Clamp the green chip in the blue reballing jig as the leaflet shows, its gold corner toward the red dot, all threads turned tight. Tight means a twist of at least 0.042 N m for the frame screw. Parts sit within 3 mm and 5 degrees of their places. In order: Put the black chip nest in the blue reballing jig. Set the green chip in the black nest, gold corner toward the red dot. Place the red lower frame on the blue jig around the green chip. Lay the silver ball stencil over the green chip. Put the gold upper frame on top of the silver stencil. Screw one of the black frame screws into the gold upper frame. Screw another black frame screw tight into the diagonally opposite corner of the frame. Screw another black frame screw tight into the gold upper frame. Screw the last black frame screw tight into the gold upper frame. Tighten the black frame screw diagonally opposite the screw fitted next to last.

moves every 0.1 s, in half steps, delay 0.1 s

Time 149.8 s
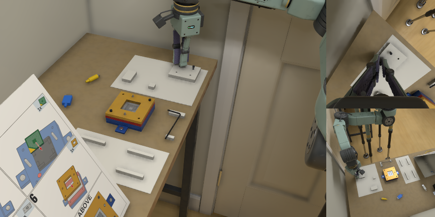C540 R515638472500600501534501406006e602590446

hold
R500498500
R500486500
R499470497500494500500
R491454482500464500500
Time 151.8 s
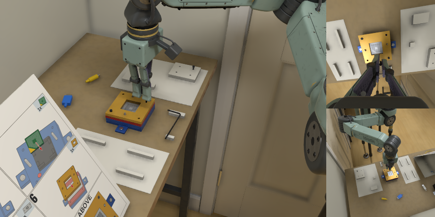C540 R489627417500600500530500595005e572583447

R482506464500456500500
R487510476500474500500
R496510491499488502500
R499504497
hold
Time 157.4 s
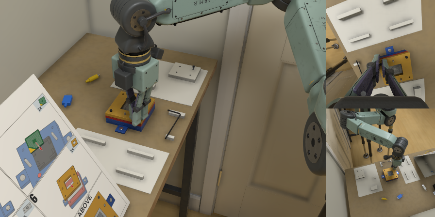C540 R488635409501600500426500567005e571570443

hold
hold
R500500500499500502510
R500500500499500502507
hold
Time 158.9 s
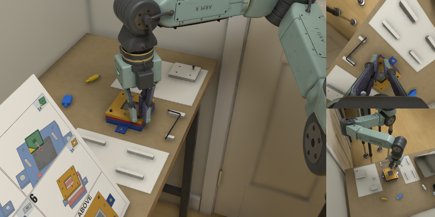C540 R489634409500600500414500449013e571582447

R501500503500376500500e494520504
R498500504500376500500e497506501
R499500502500378500500
R497500501500378500500e498496499
R498500499500376500500e498496499
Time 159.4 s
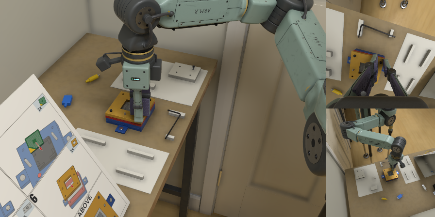C540 R489635410500600499516499401013e570588449

R498498499502376501500e498496499
R499500497500376500500e498498499
R498502499500378500500
R501500498500378500500e496506500
R502500496500376500500e503494499
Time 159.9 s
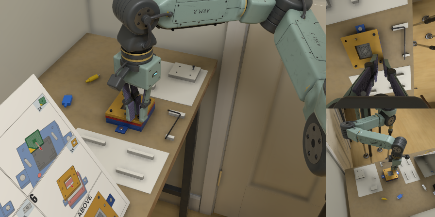C540 R489634410500600500595500467013e569589449

R502500496500376500500
R503500499500378500500e503494499
R503502499500376500500e504498500
R506500501500378500500e504500500
R506502501500378500500e504502500
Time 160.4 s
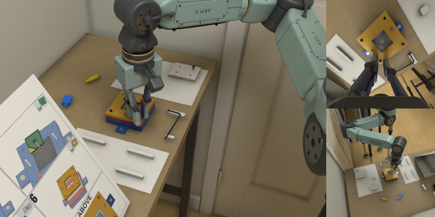C540 R490635409500600500573500568013e570588449

R504502504500374500500
R503502504500376500500e498520504
R502502505500384500487
R500500504501426498500
R501500503500468500500
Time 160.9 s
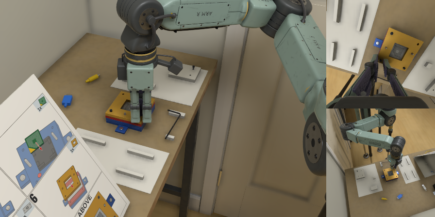C540 R490635410500600500485500599008e570592449

R500500500500494500500
hold
hold
R500500500500508500500
R499500497500550500500
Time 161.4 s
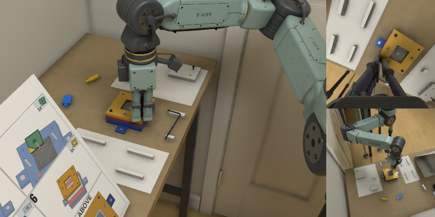C540 R490635410500600500484500599005e570592449

R500500496500594500500
R498500495500618500500
R498500495500622500500
R496500496500626500500
R496500496500626500500
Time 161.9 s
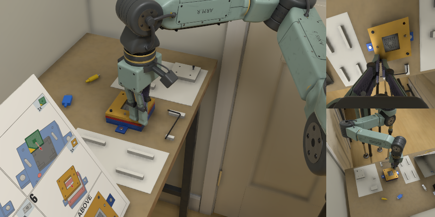C540 R490635409500600500564500577005e571586448

R495500497500626500500e503450486
R494500499500626500500
R494500499500626500500e497476492
R493500501500626500500e496490496
R494500504500626500500e496498498
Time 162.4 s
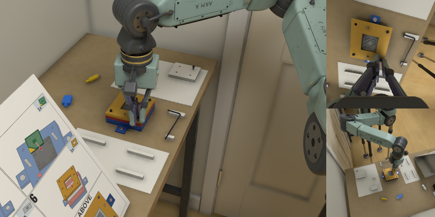C540 R488635409500600500597500478005e571576445

R494500504500626500500e496502500
R496500504500624500500e497504501
R497500505500626500500e499504502
R499500506502624501500e504492497
R499500506500624500500e502502501
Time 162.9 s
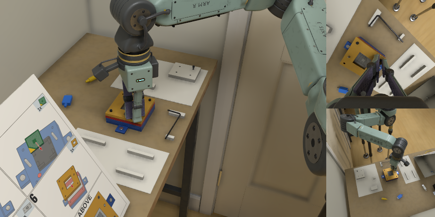C540 R487635410500600500514500401005e571576445

R501500507500626500500
R502500505500624500500e504504502
R504500506501626498500e504498500
R504500504500624500500e503510504
R505500503500622500500e507496499
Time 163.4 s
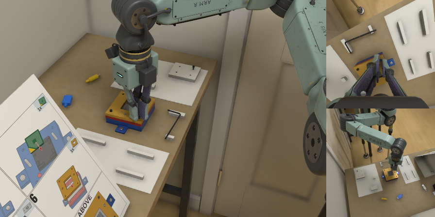C540 R488635411500600500417500443005e572576445

R505500503500624500500e506502501
R506500501500624500500e504500500
R507500499500626500500
R505500498500624500500e508478493
R505500498500616500500e504492497
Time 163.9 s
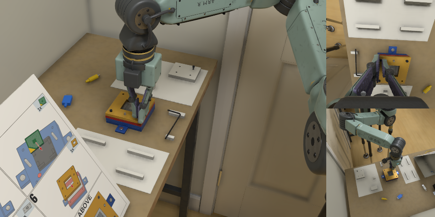C540 R489635411500600500407500537005e574575445

R504500497500578500500
R503500499500532500500
R500500500
hold
R500500500500500500510
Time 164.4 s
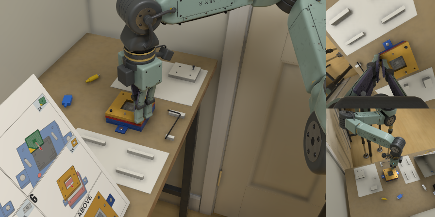C540 R490635411500600500433500574005e574573445

R500500500500500500507
hold
hold
R500500500500492500500
R499500502500454500500
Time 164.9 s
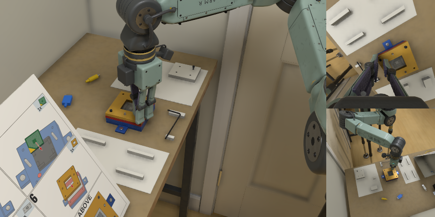C540 R490635411500600500433500574013e574573445

R496498503500412500500
R495498502500388500500e487546513
R493498501500384500500
R493500501500382500500
R493500501500384500500
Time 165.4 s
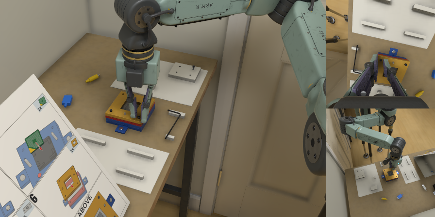C540 R489634412500600500400500503013e572581447

R495502497500382500500
R495500497500384500500
R494494495500384500500e491502500
R496490494500384500500e492494498
R498490495502384501500e497486496
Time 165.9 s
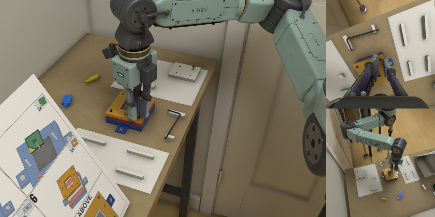C540 R487633411500600500455500411013e568587448

R498496495500382500500e501490498
R501500494500382500500
R501500494500384500500e500498500
R503500495500382500500e500500500
R503500495500384500500
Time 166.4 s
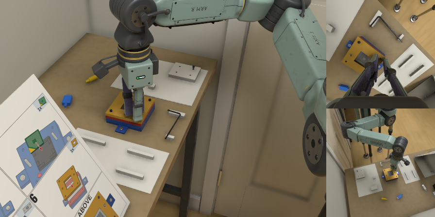C540 R487633409500600500545500411013e568586448

R504506496500384500500e504504502
R504512496500382500500e506500501
R508508497500382500500
R507504499498384499500e506502501
R506500501500384500500
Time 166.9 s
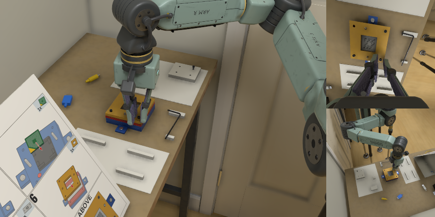C540 R489634408500600500600500492013e569588448

R505500503500382500500e502504501
R505502503500384500500e507494499
R504502504501382498500
R504500504500384500500e504500500
R502502505500384500500e506500501
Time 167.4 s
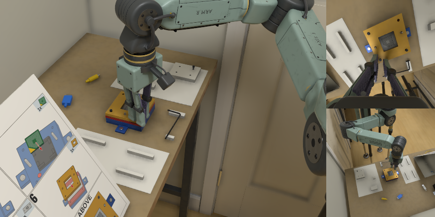C540 R490635409500600500558500582013e570588449

R501502507500384500500
R502502505500390500487
R500500504500430500500
R499500502500470500500
hold
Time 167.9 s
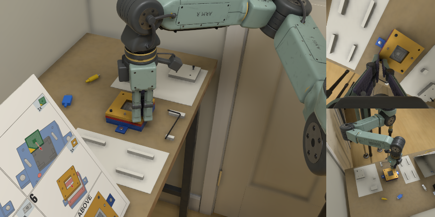C540 R490635410500600500479500598006e570592449

hold
R500500500
R500500500500508500500
R499500497500548500500
R498500495500594500500e507466495
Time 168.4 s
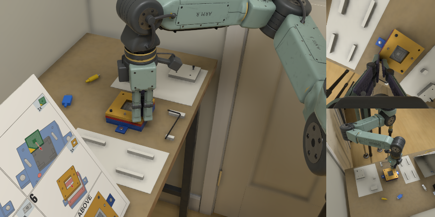C540 R490635410500600500484500599005e570592449

R498500495502618501500
R496500494502622501500
R496500496500626500500
R496500496500626500500
R495500497500626500500
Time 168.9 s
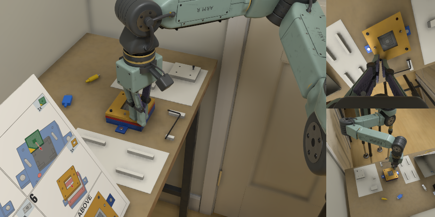C540 R490635409500600500584500555005e571580447

R494500499500624500500
R493500501500624500500e498484495
R493500501502628501500e496494498
R494500504502626501500e495506502
R496500504502626501500
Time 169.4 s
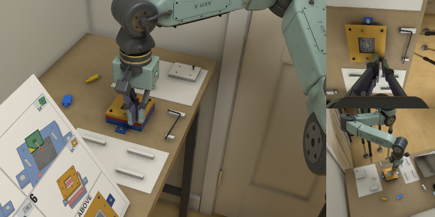C540 R488635409500600500586500450005e571576445

R495500506500622500500e499504502
R496500507500624500500e500500500
R498500508500626500500e500512504
R501500507502626501500e504494497
R501500507500626500500e504500500
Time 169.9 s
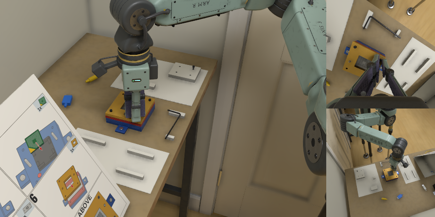C540 R487635410500600500495500400005e571576445

R504500506500626500500e505496498
R504500506500626500500e503510504
R506500505501624498500e504504502
R507500504500624500500e507496499
R508500502500624500500e507496499
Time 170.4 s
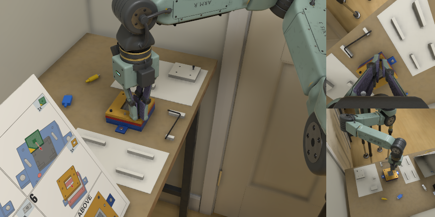C540 R488635412500600500414500449005e572576446

R506500501500626500500e504500500
R507500499500626500500e504504502
R506500496500626500500
R506500496500616500500
R504500497500576500500
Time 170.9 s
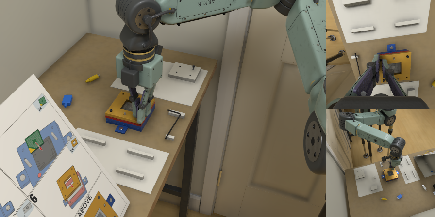C540 R490635411500600500421500562005e574572444

hold
hold
R500500500500500500500
R500500500500500500510
R500500500500500500507
hold
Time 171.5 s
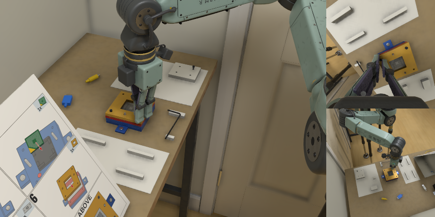C540 R490635411500600500430500572008e575571444

hold
R500500500500492500500
R497500501500450500500e496526509
R495498502500406500500
R492498503500380500500
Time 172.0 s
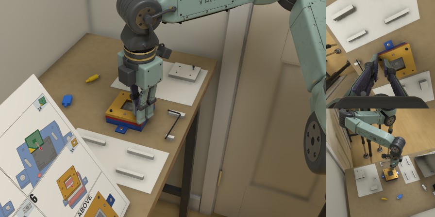C540 R490635411500600500416500555013e574575445

R493498501500376500500
R493500501500374500500
R494500499500374500500e483546512
R495500497500378500500
R496500496500378500500
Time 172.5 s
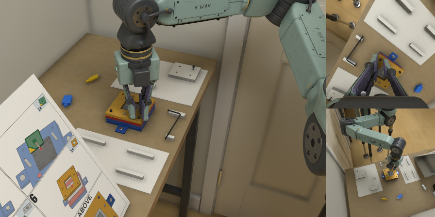C540 R488634412500600500413500451013e570586448

R495496493500374500500e489502499
R496490494500376500500e493490496
R499490493502376501500e495492497
R501496494500374500500e498496499
R501500494500376500500
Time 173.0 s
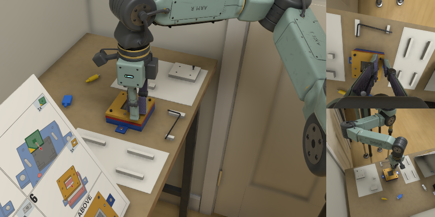C540 R487633410500600500493500400013e568586448

R503500495500374500500e503494499
R503506495500376500500
R506510496500376500500e501514503
R506510496500376500500e506502501
R507504499500378500500e504500500
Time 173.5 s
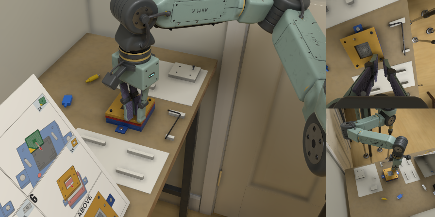C540 R488634409500600500591500458013e569588448

R507500499500374500500e506500501
R506502501500376500500e506502501
R505500503500378500500
R505500503500374500500e507494499
R504502504500376500500e507496499
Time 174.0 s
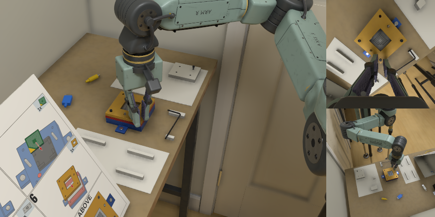C540 R490634409500600500578501562013e570588449

R504502506501376498500
R501502507500378500500
R499502506500382500487
R500500504500424500500
hold
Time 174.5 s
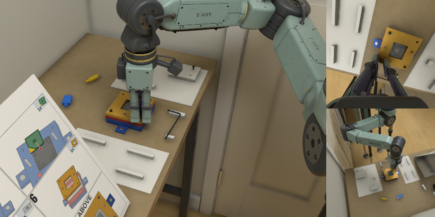C540 R490635410500600500494500600012e570593449

R500500500
hold
hold
R500500500500508500500
R501500498500548500500
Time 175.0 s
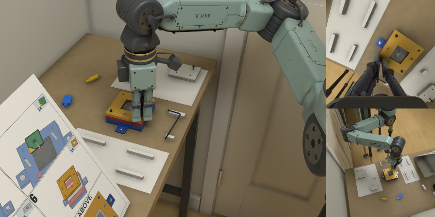C540 R490635410500600500481500598005e569594450

R500500496500594500500e516436490
R499500493500618500500e519416485
R498500495500622500500
R496500494500626500500e502468492
R496500496500626500500
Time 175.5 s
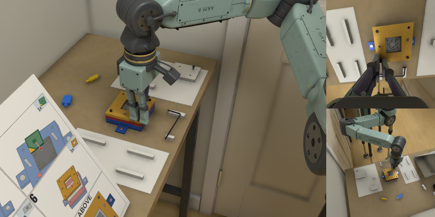C540 R490635409500600500553500585005e572582447

R495500497500624500500
R495500497500624500500e499466488
R494500499500624500500e497480492
R493500501500626500500e491504500
R495500502500624500500e496502500
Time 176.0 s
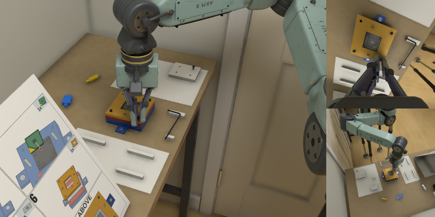C540 R489635409500600500600500491005e572575445

R494500504500624500500e496506503
R496500504500624500500
R496500504500624500500e499504502
R497500505502626501500e502500501
R499500506502624501500e500512504
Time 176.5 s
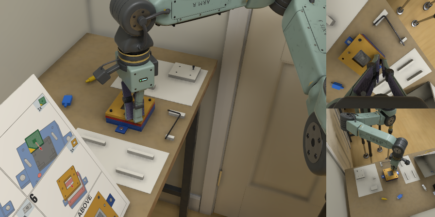C540 R487635409500600500537500407005e571575445

R501500507500622500500e504500500
R501500507500622500500e504500500
R504500506500624500500e507496499
R504500504500624500500e507494499
R504500504500624500500e506500501
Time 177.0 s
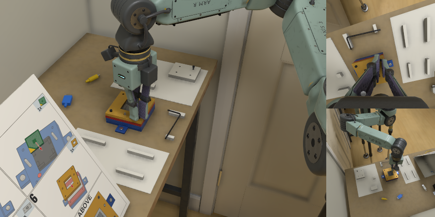C540 R488635411500600500434500425005e572576445

R505500503501626498500e504500500
R506500501501626498500e504506502
R507500499500626500500
R507500499500626500500e510470489
R505500498500618500500e510470489
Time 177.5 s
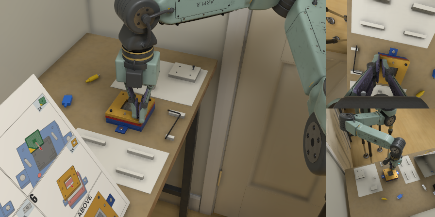C540 R489635412500600500403500524005e574575445

R503500499501578498500e502490496
hold
R500500500500506500500
hold
hold
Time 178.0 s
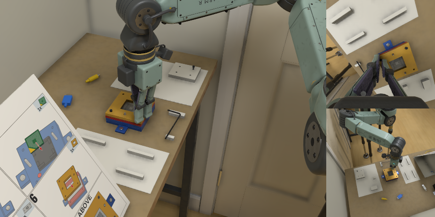C540 R490635411500600500431500573005e575572444

R500500500500500500510
R500500500500500500507
hold
hold
R500500500500492500500
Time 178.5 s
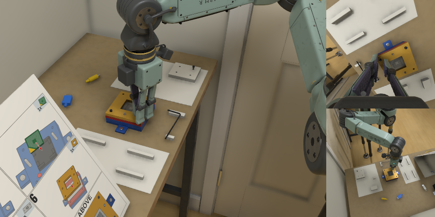C540 R490635411500600500431500573013e575572444

R499500502500452500500
R496498503500406500500
R494498504500382500500
R493498501500380500500
R493500501500378500500
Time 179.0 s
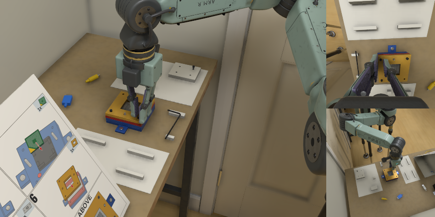C540 R489634412500600500401500516013e573579446

R492500498500378500500e481544511
R493500496502376501500e479546510
R496500496502378501500e483538507
R496494494500376500500e491504500
R496490494500376500500e495490497
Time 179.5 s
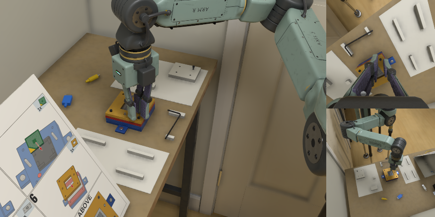C540 R488634411500600500439500421013e569588448

R498490495500376500500e494498499
R501498494500378500500e496496498
R501502494500380500500
R502500492500378500500e501492498
R503506495500378500500e503496499
